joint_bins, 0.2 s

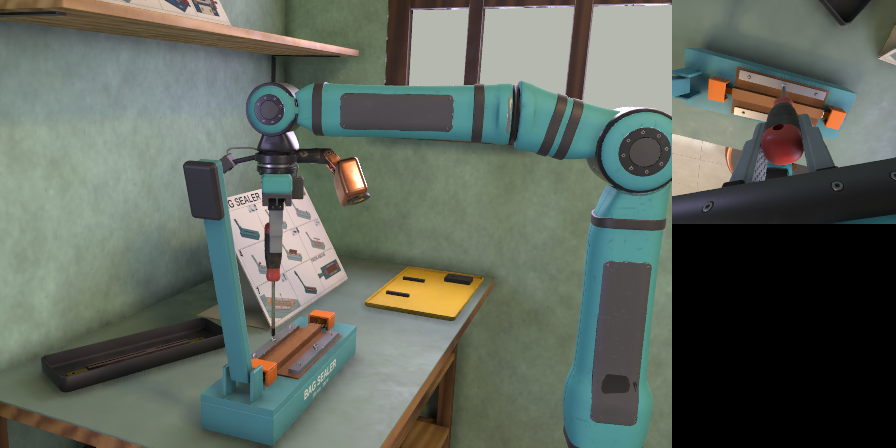R joints -28 -5 96 0 89 163, 537 256 1049, 0 -1 -100, 72 -70 0, 31. Camera -184 1004 1305, 61 -77 -21, -78 -63 3

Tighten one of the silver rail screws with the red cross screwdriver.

129 128 128 128 128 44 50
